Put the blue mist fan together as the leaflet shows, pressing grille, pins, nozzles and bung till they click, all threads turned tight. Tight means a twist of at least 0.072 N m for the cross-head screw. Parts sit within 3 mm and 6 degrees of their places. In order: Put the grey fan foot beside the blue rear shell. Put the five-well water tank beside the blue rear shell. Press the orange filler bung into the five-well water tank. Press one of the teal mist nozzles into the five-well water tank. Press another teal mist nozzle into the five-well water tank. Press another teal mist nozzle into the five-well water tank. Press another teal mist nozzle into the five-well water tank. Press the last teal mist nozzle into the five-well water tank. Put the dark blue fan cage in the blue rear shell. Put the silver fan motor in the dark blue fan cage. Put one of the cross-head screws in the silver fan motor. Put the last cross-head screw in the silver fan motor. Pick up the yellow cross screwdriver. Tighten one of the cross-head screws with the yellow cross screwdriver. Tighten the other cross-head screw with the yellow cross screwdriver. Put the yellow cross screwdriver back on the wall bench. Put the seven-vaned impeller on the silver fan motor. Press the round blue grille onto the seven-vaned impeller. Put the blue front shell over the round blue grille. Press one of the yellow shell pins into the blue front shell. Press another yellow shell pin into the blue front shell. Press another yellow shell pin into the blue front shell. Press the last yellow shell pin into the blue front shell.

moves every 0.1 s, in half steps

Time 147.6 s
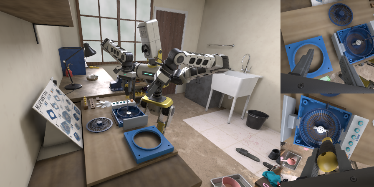C522 R483579459500600500413500549032e441510516 L513563404446584505510500600056e609527428

R501500499500390500500
R501500499500390500500
R500500500501390499500
R501500501501390499500e482528490
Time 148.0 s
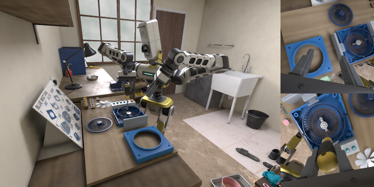C522 R483579459500600500402500479032e436517513 L513563404446584505510500600056e609527428

R501500499500390500500
R501500499500388500500
R501500501500388500500
R501500501500390500500e488526492
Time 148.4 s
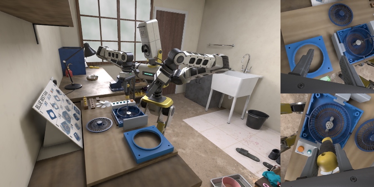C522 R483579459500600500450500413032e433524511 L513563404446584505510500600056e609527428

R501500501500390500500e493518493
R500500500500388500500e494514495
R500500500500388500500
R501500501500390500500
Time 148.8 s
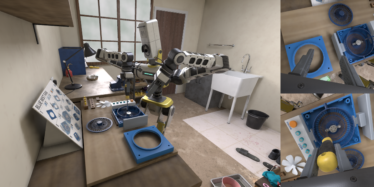C522 R483579459500600500540500408032e431528509 L513563404446584505510500600056e609527428

R501500501500390500500e494524492
R500500500500388500500
R499500501501396501500
R500500500500436500500
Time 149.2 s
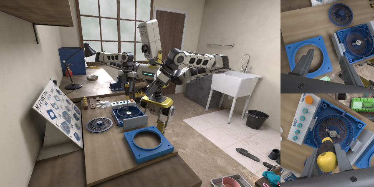C522 R483579459500600500592500462032e430534507 L513563404446584505510500600056e609527428

R500500500500476500500
hold
hold
R501498501
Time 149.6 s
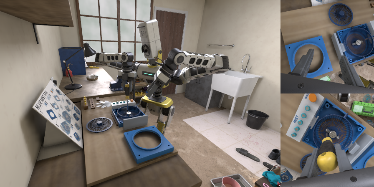C522 R483579459500600500594500466032e430534507 L513563404446584505510500600056e609527428

hold
R503506500
R503514500500508500500
R500512500501546499500e500490506
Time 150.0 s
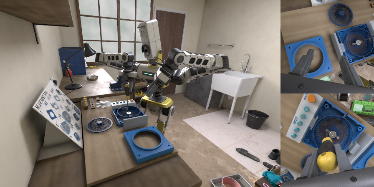C522 R483580459500600500593500464032e430534507 L513562404446584505510500600056e609527428

R500512500501588499500e502480510
R499512499501608499500e503480508
R500512500500612500500e503480508
R500512500500612500500e505480510
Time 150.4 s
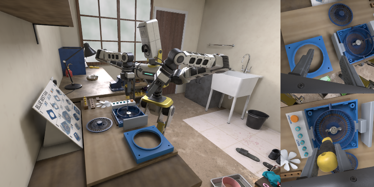C522 R483580459500600500537500407032e431529509 L513563404446584505510500600056e609527428

R499512499501612499500e508478509
R499512499501612499500
R500512500500612500500
R500512500500612500500
